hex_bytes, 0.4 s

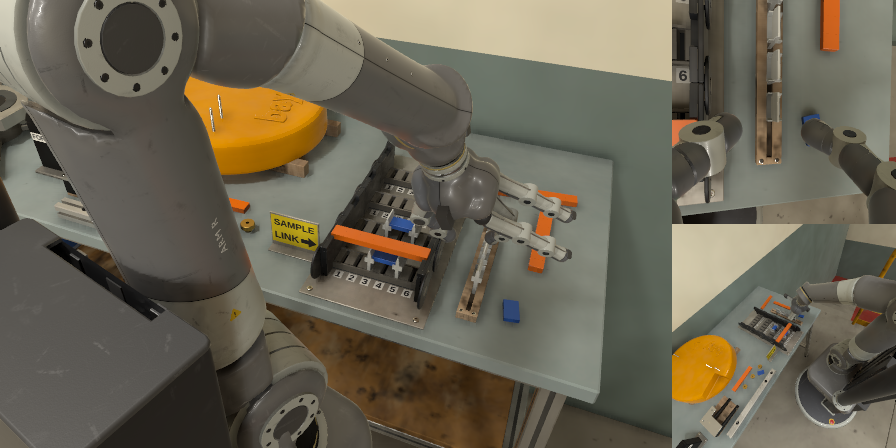R 205 540 646, 39 88 28, 88 -26 -40, 43, tips 0 -43 176, 30 124 157, 0 23 178, -30 124 157. Base. Camera 672, 0 63 78, 100 0 0

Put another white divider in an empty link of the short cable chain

7F580F7FB7F980C832DD88008B0802800800800800800800800800800800800800
